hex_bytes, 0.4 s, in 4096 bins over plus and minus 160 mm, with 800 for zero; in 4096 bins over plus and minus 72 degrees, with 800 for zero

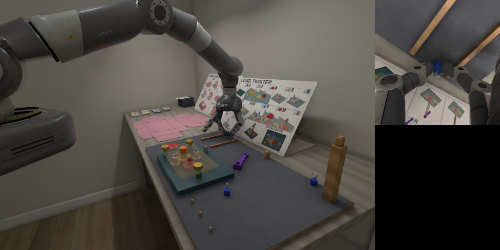R 168 325 841, -3 100 3, -86 -4 51, 12, tips 0 -19 175, 30 109 169, 0 16 177, -30 112 167. Base. Camera 374, -2 32 95, 100 8 0

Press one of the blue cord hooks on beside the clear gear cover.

9DE8CA6BB7FB80192BFFF80080E8038007BC82A8007FB80D800784842800800800
